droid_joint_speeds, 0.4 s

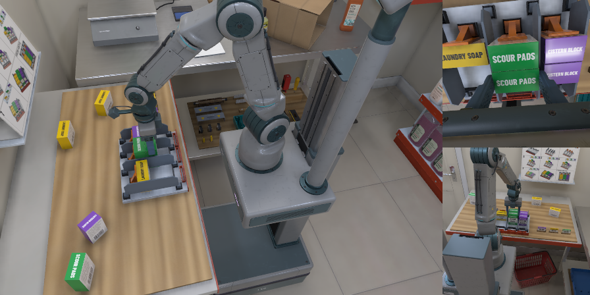R joints -15 13 -29 130 10 39 -22, 416 -75 114, 0 0 -100, 1 -100 0, 65. Torso joints 531. Base. Camera 379 640 918, -18 -62 -77, -97 23 4

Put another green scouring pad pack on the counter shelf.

[-0.01, 0.00, 0.00, 0.00, -0.01, -0.01, 0.01, 0.29, 0.000, 0.000, 0.000, 0.000]
